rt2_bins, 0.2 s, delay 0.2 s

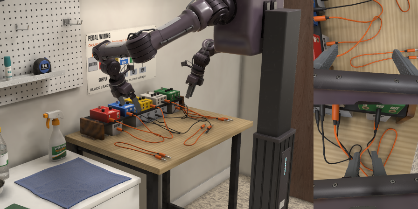R 478 -222 122, 31 6 -95, 20 -98 0, 23. L 445 264 182, -10 -46 -88, -98 21 0, 110. Base. Camera -833 1639 741, 61 -74 -28, -77 -64 1

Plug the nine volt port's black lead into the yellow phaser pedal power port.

0 90 151 118 129 129 196 203 128 128 128 128 128 128 0 128 128 128
